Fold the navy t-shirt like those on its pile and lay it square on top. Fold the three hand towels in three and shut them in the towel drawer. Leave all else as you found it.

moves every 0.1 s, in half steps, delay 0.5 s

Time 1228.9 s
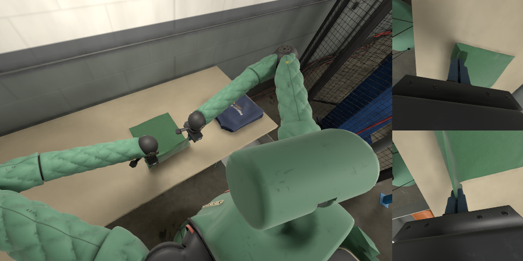C555 R511719386490598515445482581003e616615436 L458721351490599514445483582002e367622276

hold
R502498498498500498500
R500500500496500496500 L500500500498500498500
R500502504494500496500 L500504504
R498506508494500496500 L500508508496500496500
R498508510490500492500e494500502 L500510512494500496500
R498510514488500490500e492500502 L499512516492500494500
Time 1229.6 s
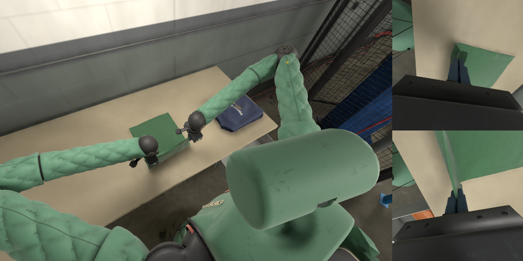C555 R511719386490598515445482581003e616615436 L458721351490599514445483582002e367622276

R497510518484502491500e490506500 L497514518490500492500
R495514520482502489500 L495516520490500492500
R491514520482500487500 L493516522490500492500e507510520
R489514522482500487500 L491516522490500494500e507510522
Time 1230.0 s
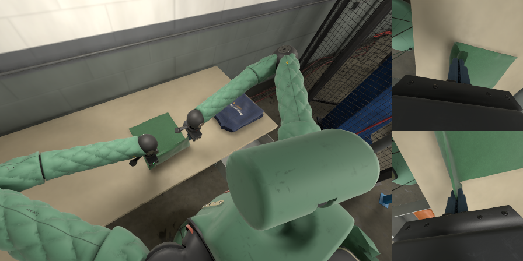C555 R510720387493599511444487582003e616615436 L458723352492599512445486582002e367623277

R489514526482500489500 L491514522492500494500e509508524
R489514528482500489500 L491514522494500496500
R487514528482500487500 L489514524494500496500
R485514529482500487500 L489512524494500496500
